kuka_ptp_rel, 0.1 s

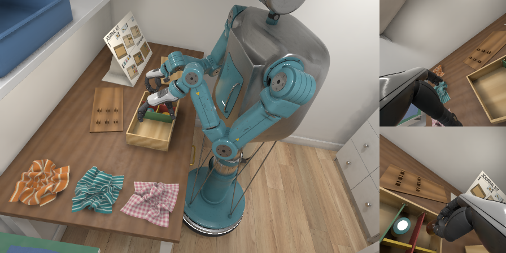R joints 7 21 -25 124 -13 -99 59, 400 -239 118, 1 0 -100, 82 -57 1, 14, tips 15 32 124, 21 60 125, 4 62 125. L joints 21 -3 -29 131 -13 -115 21, 401 92 245, -1 0 -100, -100 0 1, 96, tips 15 12 123, 21 -106 124, 4 -106 125. Torso joints 401. Base. Camera 465 742 853, -20 -69 -70, -98 15 14

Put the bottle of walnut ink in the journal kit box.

R: PTP_REL {A1 -0.79, A2 0.07, A3 -0.47, A4 -1.16, A5 -0.55, A6 1.71, A7 0.96}
R: GRIP(0.5)
L: PTP_REL {A1 0.11, A2 -0.04, A3 -0.01, A4 0.13, A5 -0.03, A6 -0.21, A7 -0.04}
